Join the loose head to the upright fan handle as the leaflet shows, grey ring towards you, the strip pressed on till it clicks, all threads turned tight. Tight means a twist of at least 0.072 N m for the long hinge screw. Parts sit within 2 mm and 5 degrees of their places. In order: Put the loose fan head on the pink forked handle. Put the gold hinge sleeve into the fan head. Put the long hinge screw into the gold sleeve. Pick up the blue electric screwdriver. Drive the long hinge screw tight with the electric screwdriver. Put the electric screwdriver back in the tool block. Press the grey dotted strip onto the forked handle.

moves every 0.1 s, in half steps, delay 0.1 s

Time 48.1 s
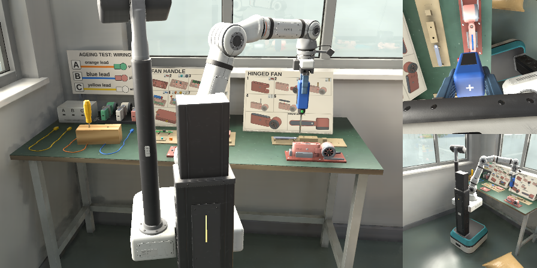C522 R597603608501600500491500400041e524544554

R346496539500498500500
R346498539501496503500
R348498540
R347498537501498503500
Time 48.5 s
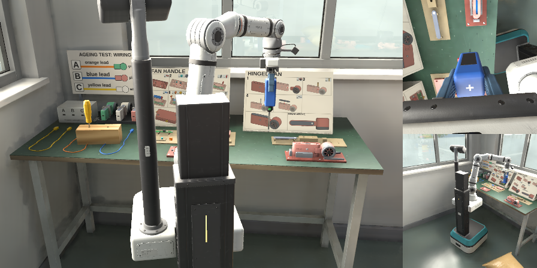C522 R566603615501600500493500400041e507540546

R347496537500498500500
R345496536500496500500
R345496536
R345498536501498503500
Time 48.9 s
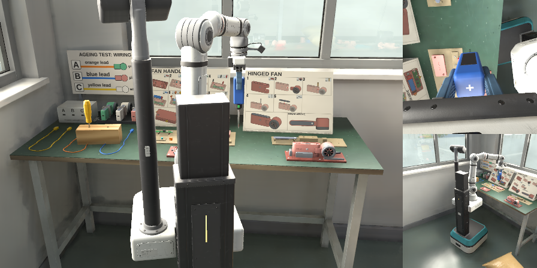C522 R536603623501600500495500400041e499539539

R346498534501498503500
R345498533
R343498532499496502500
R343498532
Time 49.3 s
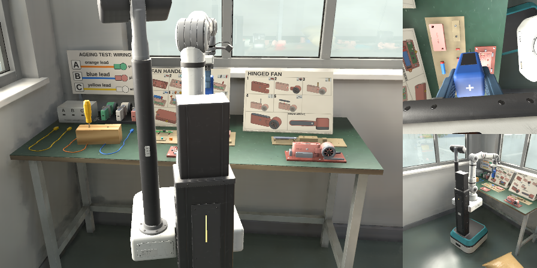C522 R509602629501600500496500400041e497539537

R344498531
R344498531501498503500
R343498528501496503500
R343500528
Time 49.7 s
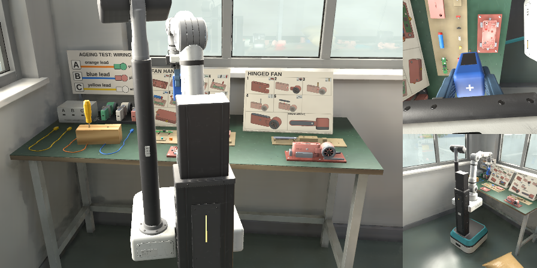C522 R474602636501600500498500400041e495539545

R343500528
R343500528499498502500
R343498528499496502500
R343498528
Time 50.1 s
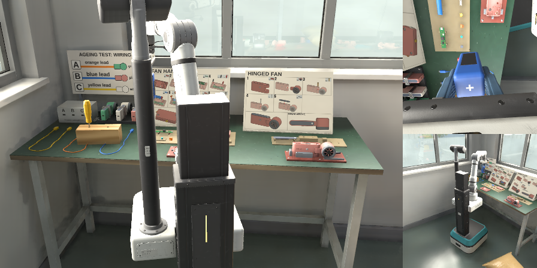C522 R443602641501600499500499400041e487542557

R343500528502498501500
R348500526502498501500
R358502525
R383506520499498502500
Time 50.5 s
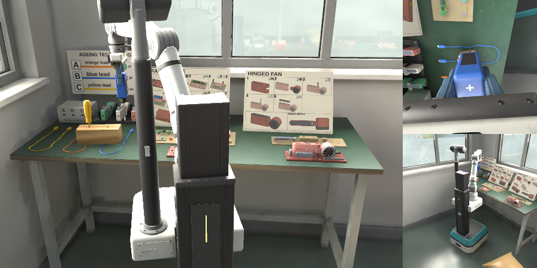C522 R413602647501600500501500400041e470550572

R407514517
R444520511
R472522506
R493514501
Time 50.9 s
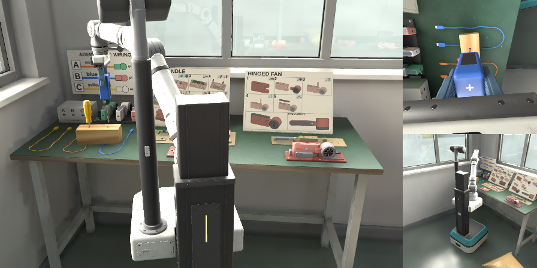C522 R397605650501600499502499400041e457559581

R498504499
R500500500500498500500
hold
hold
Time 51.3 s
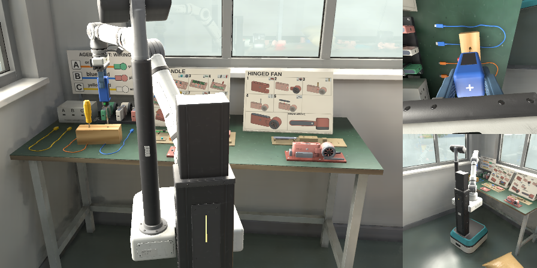C522 R396607650500600500502499400041e456560581

hold
R502508496
R500522496
R500534496
R501542498
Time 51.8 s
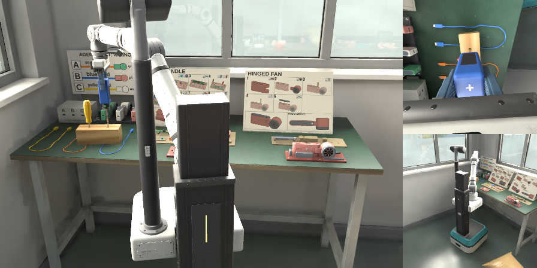C522 R396610649500600500503500400041e457559581

R501554498
R500564500
R500556500
R500538500500500500500
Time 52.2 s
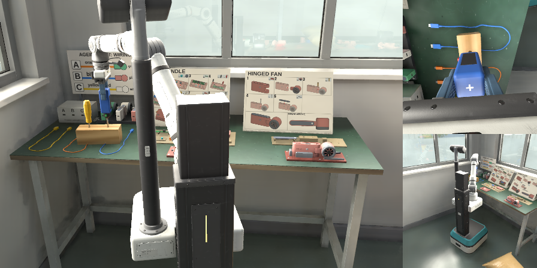C522 R396622649500600500503500400041e457559580

R501516498
R501504498
hold
hold
R500498500500500500518
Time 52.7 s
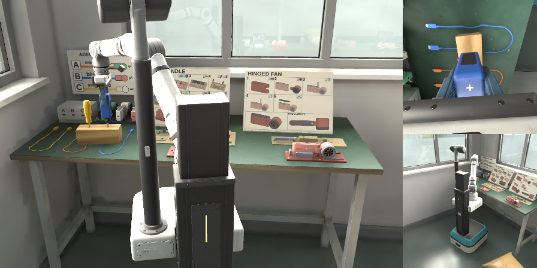C522 R396626649500600500503500400041e457559580

hold
hold
hold
hold
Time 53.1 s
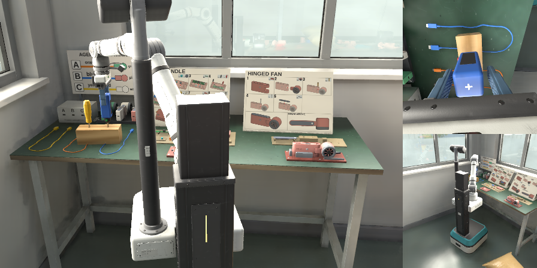C522 R396625649500600500503500400059e457559580

hold
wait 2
R501476498
R501450498
R509414500
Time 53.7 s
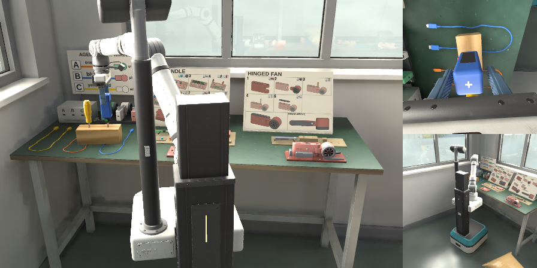C522 R396623649500600500503500400059e457559580

R525402500501500498474
R575436499500502496500
R625486498500504491500
R658522500499504488500
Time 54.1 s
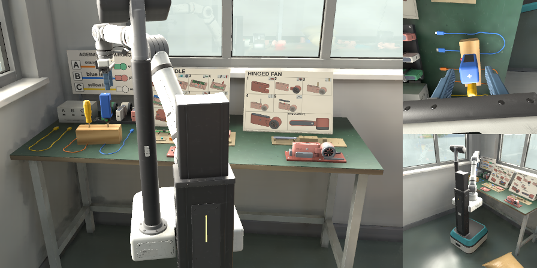C522 R402608649501600500503500400053e461556578

R661528499499504488500
R660532496499502488500
R662530497499502488500
R662532497500504487500
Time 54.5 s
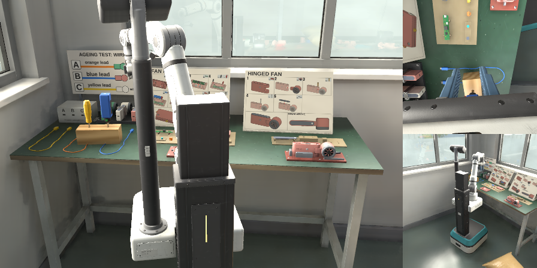C522 R438614648509600499500499400033e476547570

R659532498500504487500
R659532498500504487500
R661530499499502488500
R662530497499502488500
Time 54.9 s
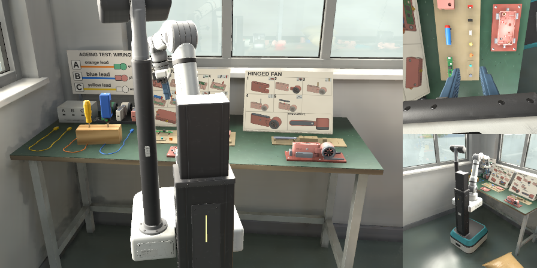C522 R470621647517599499497499400033e487543563

R662530497500504487500
R662530497500504487500
R661530499500504487500
R661532499500502487500
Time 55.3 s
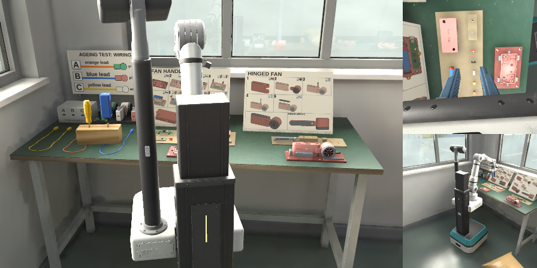C522 R502627647524597498495499400033e494542560

R661532499500502487500
R661530499500502487500
R661530499500504487500
R661532499500504487500
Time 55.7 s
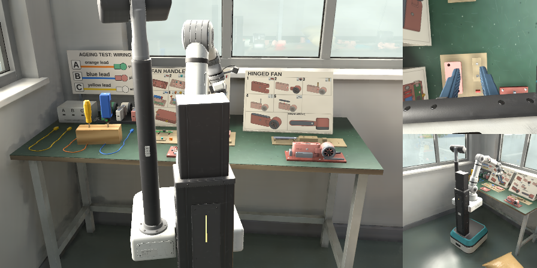C522 R534633646532595497493500400033e501543562

R663532500500504487500
R662534497499502488500
R658538497499502488500
R645550500501502489500
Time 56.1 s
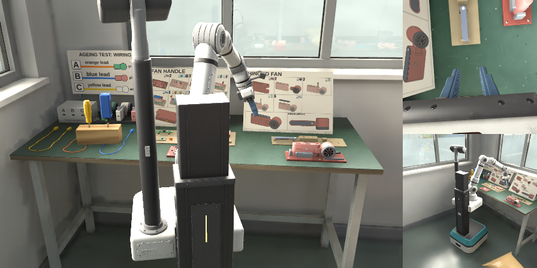C522 R565640645538592496491499400033e510546569

R629562500500502491500
R604566500
R579562501
R554546501
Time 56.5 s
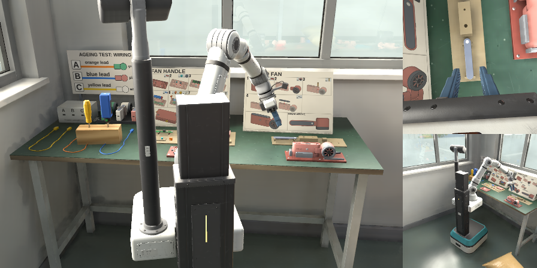C522 R589652644542591495489500401033e522552578

R533532502
R515516501
hold
hold
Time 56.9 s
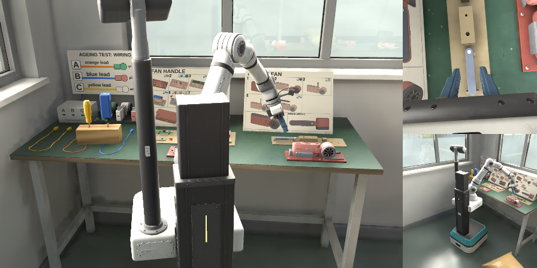C522 R595657644542590495489500401033e527555581

hold
R507520499500500500496
R511540497
R511548497
R504536500
